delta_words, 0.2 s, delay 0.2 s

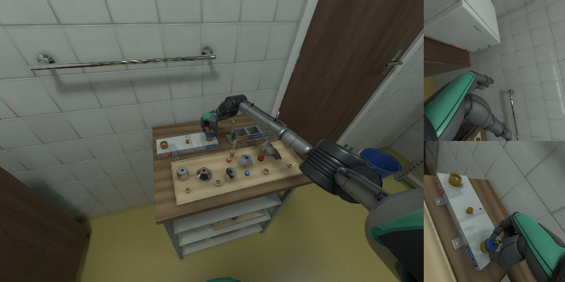R 0 485 558, -1 100 1, -76 -1 65, 10, tips 7 29 123, 18 63 125, 7 45 70, -10 42 62, -22 41 56. L -508 109 -19, 25 -17 95, 86 -41 -30, 96, tips 15 12 123, 21 -106 124, 4 -106 125, -13 -107 122, -28 -104 102. Base. Head -16 38. Camera 549, 2 69 72, 100 -3 0

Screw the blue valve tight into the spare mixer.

R right 2 up 1 away 1 tipaway 0 open 8t512495500i497506500m500500499r500500500l500500500 L right 1 B500500500 E500500
